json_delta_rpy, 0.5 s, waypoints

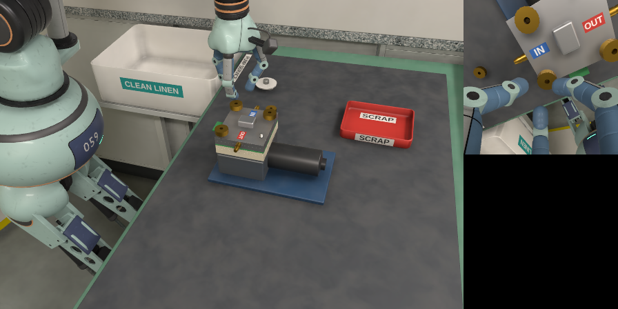R 420 12 166, 1 1 -100, -89 -45 -1, 31, tips 0 -24 147, 20 11 147, -20 11 146. Base. Camera 595 -674 603, -21 73 -66, 97 23 -6

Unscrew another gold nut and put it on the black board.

{"arm": {"position": {"x": -2.0, "y": -7.1, "z": -4.9}, "rotation": {"roll": -0.1, "pitch": 0.1, "yaw": -10.7}, "grip": 0.22, "thumb": {"thumb_x": 0.0, "thumb_y": 0.5, "thumb_z": 0.1}, "index": {"index_x": -0.1, "index_y": 0.0, "index_z": -0.1}, "middle": {"middle_x": -0.2, "middle_y": 0.1, "middle_z": -0.2}}, "base": {"forward": -0.1, "left": 0.0, "turn_left": 0.0}}
